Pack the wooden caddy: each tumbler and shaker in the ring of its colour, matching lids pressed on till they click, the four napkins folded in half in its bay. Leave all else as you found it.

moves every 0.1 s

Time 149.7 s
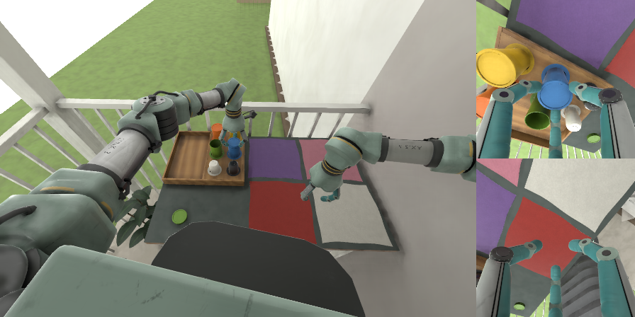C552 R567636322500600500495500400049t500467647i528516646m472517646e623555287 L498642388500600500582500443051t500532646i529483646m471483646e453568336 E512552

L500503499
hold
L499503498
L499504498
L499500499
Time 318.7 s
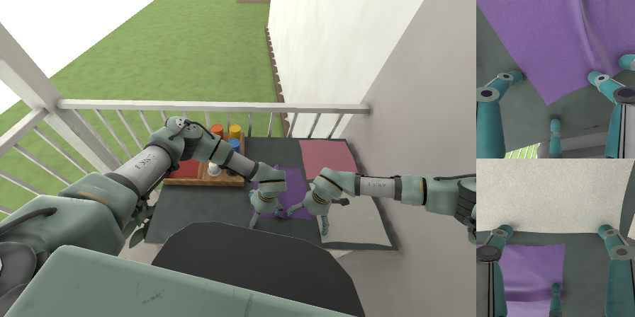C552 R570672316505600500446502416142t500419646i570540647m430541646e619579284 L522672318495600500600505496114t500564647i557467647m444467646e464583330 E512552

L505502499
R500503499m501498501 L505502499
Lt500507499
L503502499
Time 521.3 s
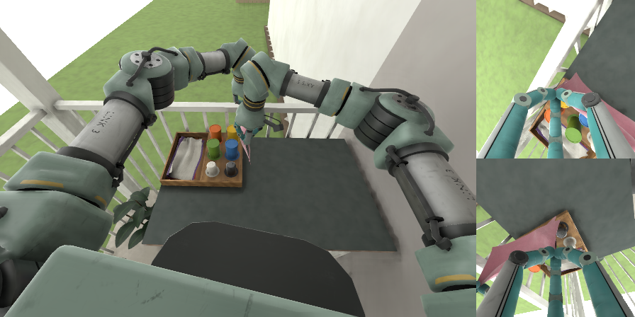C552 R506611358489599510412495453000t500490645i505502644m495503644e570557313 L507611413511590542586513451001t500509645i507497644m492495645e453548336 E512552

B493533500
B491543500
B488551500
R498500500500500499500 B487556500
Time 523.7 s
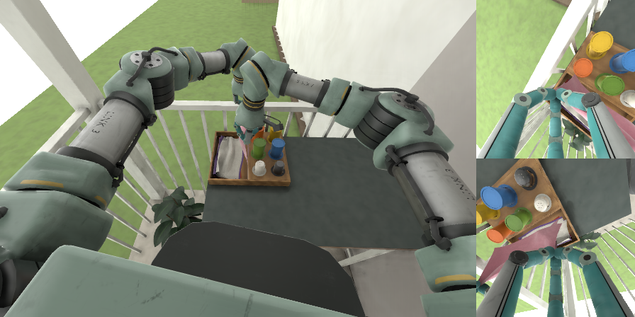C552 R507605360490599510412496453000t500490645i505502644m495503644e571551316 L508605416511590542586513451001t500509645i507497644m492495645e455542338 E512552

hold
hold
hold
hold
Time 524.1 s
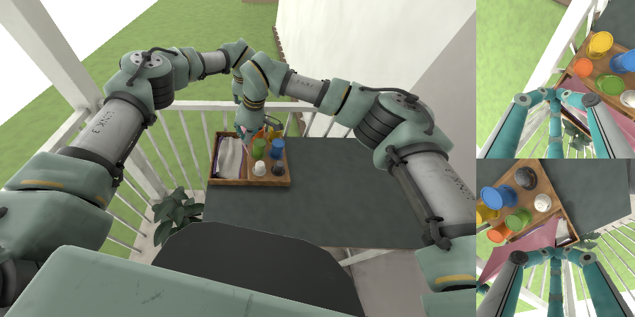C552 R507605360490599510412496453000t500490645i505502644m495503644e571551316 L508605416511590542586513451001t500509645i507497644m492495645e455543338 E512552

hold
hold
hold
hold
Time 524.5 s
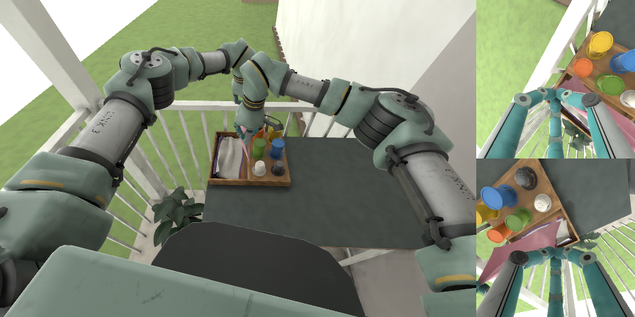C552 R507605360490599510412496453000t500490645i505502644m495503644e571551316 L508605416511590542586513451001t500509645i507497644m492495645e455543338 E512552

hold
hold
hold
hold
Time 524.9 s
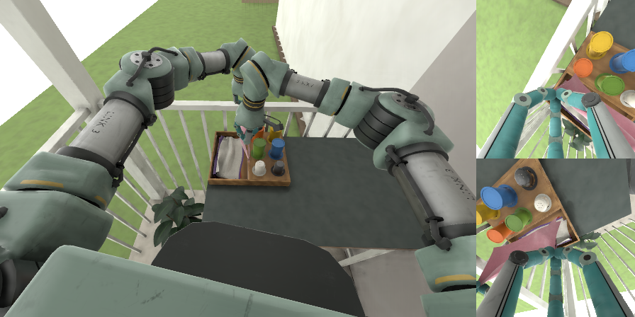C552 R507605360490599510412496453000t500490645i505502644m495503644e571551316 L508605416511590542586513451001t500509645i507497644m492495645e455542338 E512552

hold
hold
hold
hold
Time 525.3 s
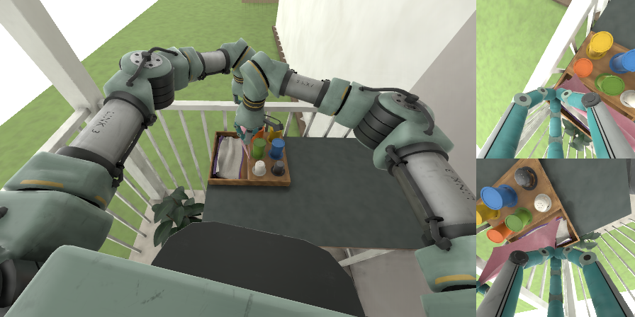C552 R507605360490599510412496453000t500490645i505502644m495503644e571551316 L508605416511590542586513451001t500509645i507497644m492495645e455542338 E512552

hold
hold
hold
R499501499 L499501499
R499502499 L497502499
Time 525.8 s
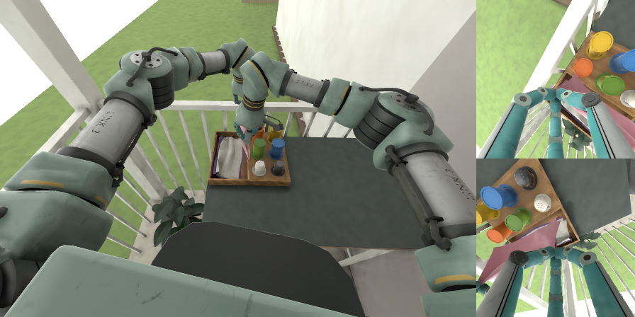C552 R507606360490599510412496453000t500490645i505502644m495503644e571551316 L508606416511590542586513451001t500509645i507497644m492495645e455543338 E512552

R497504500 L494504499
R496506500 L491507500
R494510500 L489510500
R493512500 L488513501
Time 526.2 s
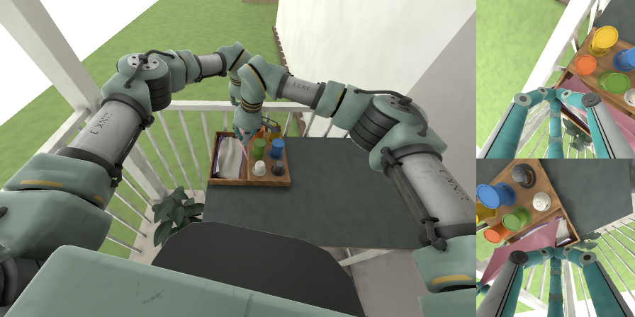C552 R505608361490599510412496453000t500490645i505502644m495503644e570552316 L505608416511590542586513451001t500509645i507497644m492495645e453544338 E512552

R493515501 L488515500
R494516501 L488517500501500499500
R494518500500499500500 L490519499
R495519499 L492520499
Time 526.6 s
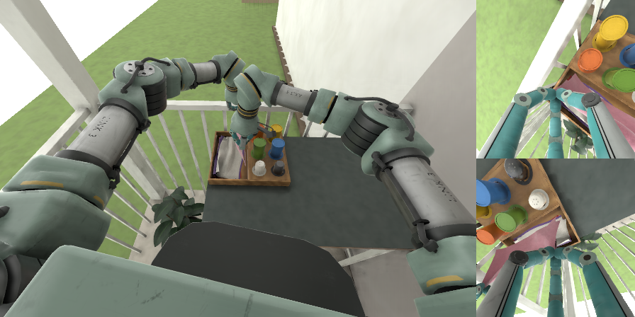C552 R503614361490599509412496452000t500490645i505502644m495503644e567555316 L501614417512589543586512451001t500509645i507497644m492495645e449547339 E512552

R496520499 L494521499500501499500
R498521499 L495521499
R498521498 L496521499501500499500
R498521499 L497522498501500499500
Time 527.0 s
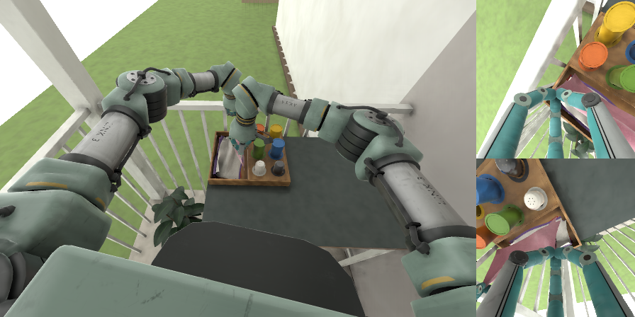C552 R502621361490599509412496452000t500490645i505502644m495503644e565560316 L499622417513589543586512451001t500509645i507497644m492495645e448552338 E512552

R499521499 L498521498
R499520499 L499521498500500498500
R500520499 L499521498
R500520498 L499520498
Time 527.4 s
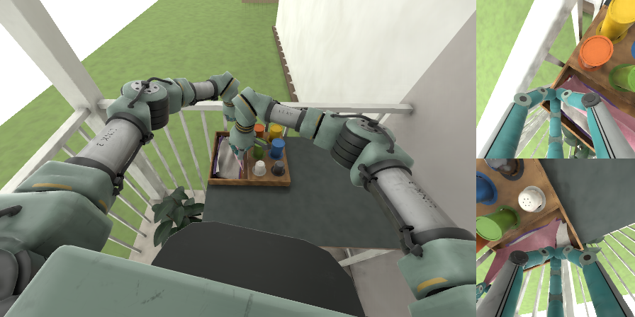C552 R502628361490599509412496452000t500490645i505502644m495503644e564565315 L499629417514589543586510451001t500509645i507497644m492495645e448557338 E512552

R500517498 L499518498501501499500
R500514498 L500514499
R500509499 L500511498
R500506499 L500506499
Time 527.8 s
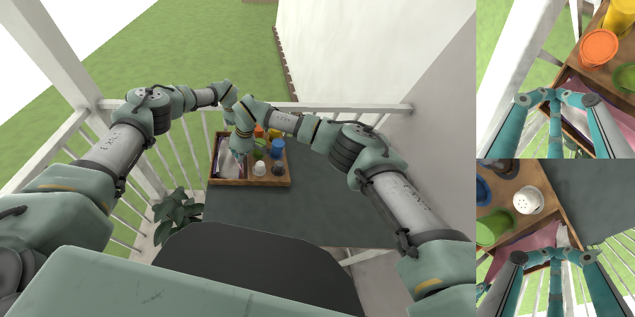C552 R501633361490599509412496452000t500490645i505502644m495503644e564568314 L499634417516589544586510450001t500509645i507497644m492495645e448561337 E512552

hold
hold
hold
hold
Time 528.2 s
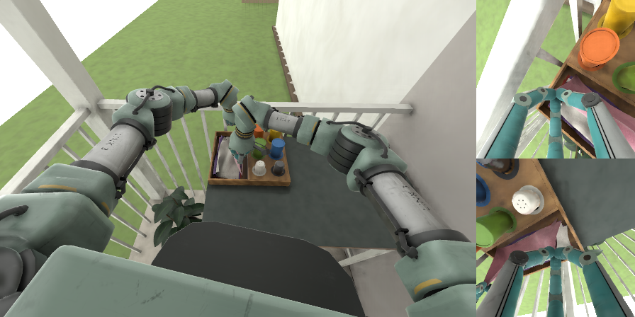C552 R501633361490599509412496452000t500490645i505502644m495503644e564568314 L499635417516589544586510450001t500509645i507497644m492495645e449561337 E512552

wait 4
R501501499 L500501498
R501503499 L500502499
R500505500 L500505499
R500507500 L500507499
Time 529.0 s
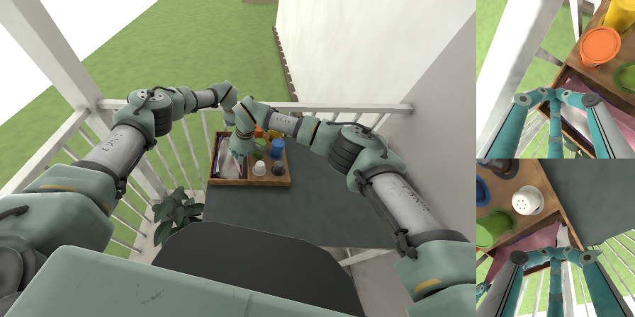C552 R502634361490599509412496452000t500490645i505502644m495503644e564569314 L498636417515589544586510450001t500509645i507497644m492495645e449562337 E512552

R500510500 L500509499
R500512499 L499511499
R498513499 L498512499
R496513499 L496513498501500500500
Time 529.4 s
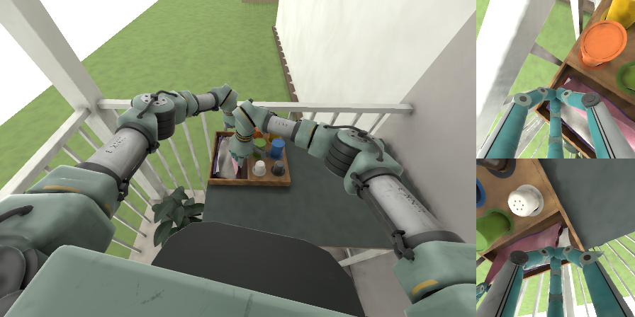C552 R501637362490599509412496452000t500490645i505502644m495503644e562571314 L498639417515589544586510450001t500509645i507497644m492495645e450565337 E512552

R494513499 L495512499
R492513499 L493511499
R491512499 L492510499
R491512499 L492510498
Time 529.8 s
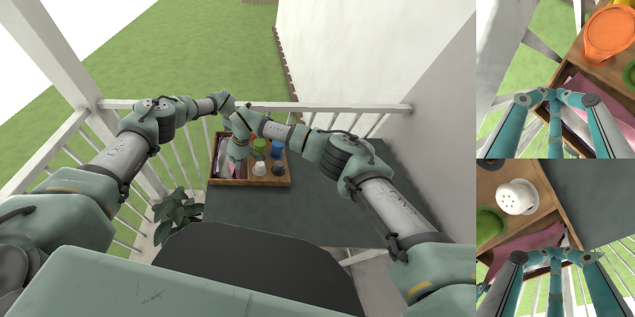C552 R499642362490599509412496452000t500490645i505502644m495503644e559574313 L496643417516588544586510450001t500509645i507497644m492495645e450567336 E512552

R490511499 L492510499
R490511499 L492509499
R490510499 L491509499
R489510499 L490508499
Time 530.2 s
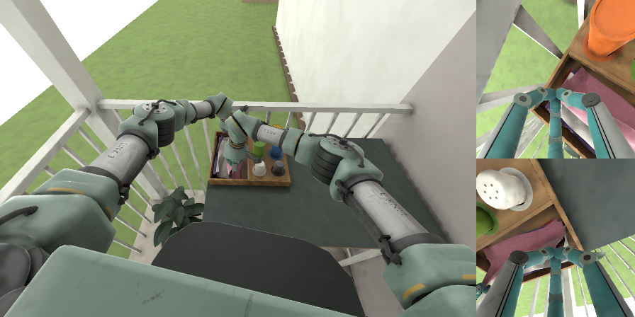C552 R495646362490599509412496452000t500490645i505502644m495503644e555576312 L493647417516588544586510450001t500509645i507497644m492495645e449570335 E512552

R488509499 L490508499
R489509499 L490508499
R488508499 L491508498
R488508499 L491507498
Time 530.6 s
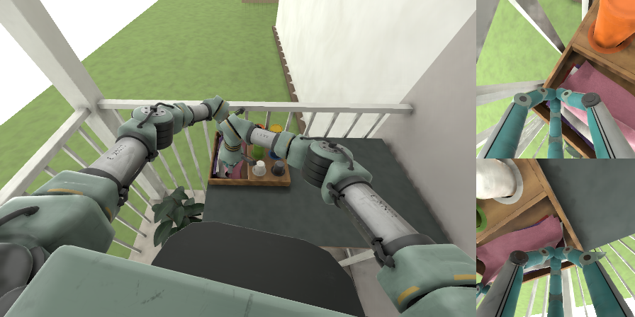C552 R491650362490599509412496452000t500490645i505502644m495503644e550578312 L490650417516588544586510450001t500509645i507497644m492495645e447572335 E512552

R487508499 L491507498
R488508499 L490507499
R487507499 L489507499
R488507499 L489506499
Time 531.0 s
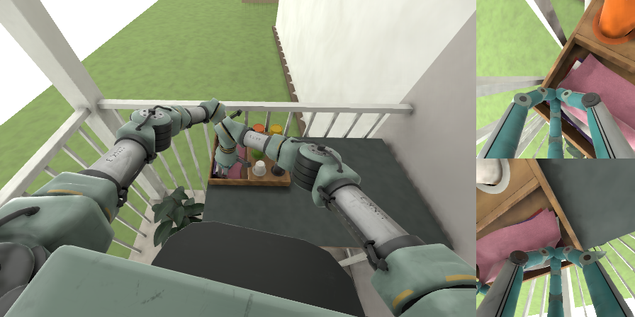C552 R487653362490599509412496452000t500490645i505502644m495503644e544579311 L486653417516588544586510450001t500509645i507497644m492495645e446573334 E512552

R487506499 L489506499
R488506499 L490505498
R489505499 L492505498
R492504499 L493504498
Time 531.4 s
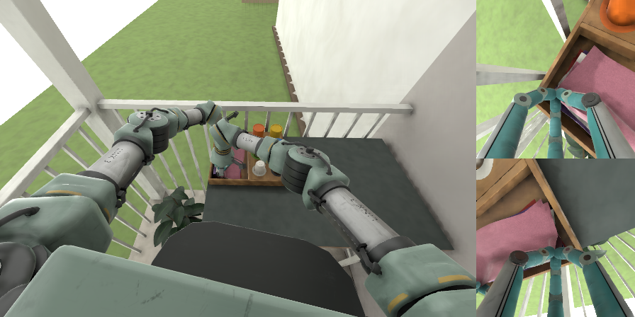C552 R483654362490599509412496452000t500490645i505502644m495503644e538580309 L483654418515588544586510450001t500509645i507497644m492495645e444575334 E512552

R494503499
R497501499 L497501499
R498500499
hold
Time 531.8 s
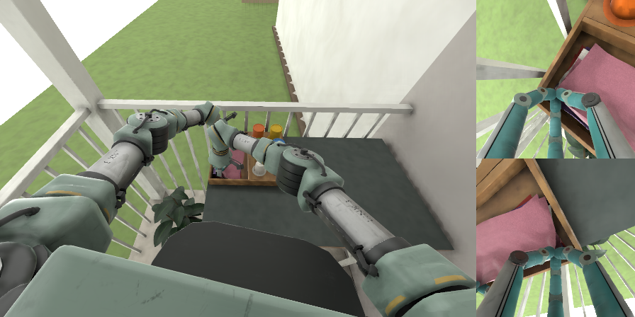C552 R481655362490599509412496452000t500490645i505502644m495503644e535580309 L481656418516588544586510450001t500509645i507497644m492495645e443575334 E512552

hold
L500499498
hold
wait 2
L499499499
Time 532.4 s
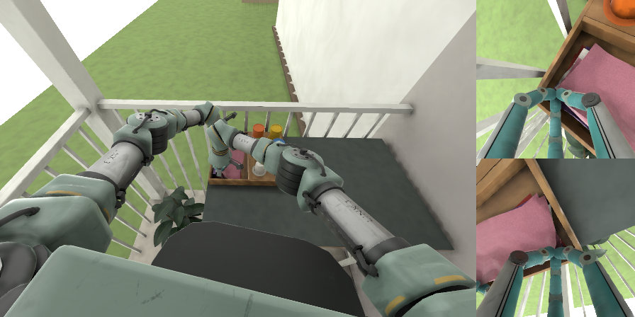C552 R480655362490599509412496452000t500490645i505502644m495503644e535580309 L481656418516588544586510450001t500509645i507497644m492495645e443575334 E512552

R500500499 L498499499
L496499499
R499500499 L495499499
L494499499
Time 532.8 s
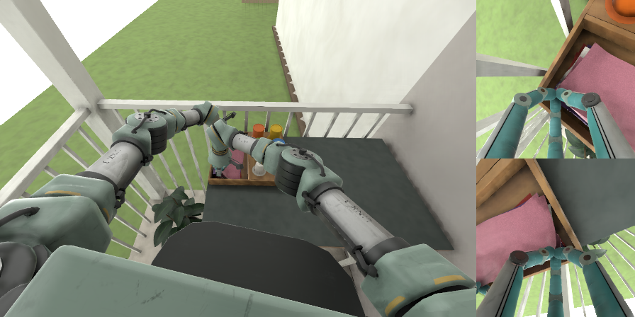C552 R480656362490599509412496452000t500490645i505502644m495503644e534580308 L480655418516588544586510450001t500509645i507497644m492495645e442575334 E512552

R499500499 L494499499
L494499499
R499500499 L494499499
L495499499
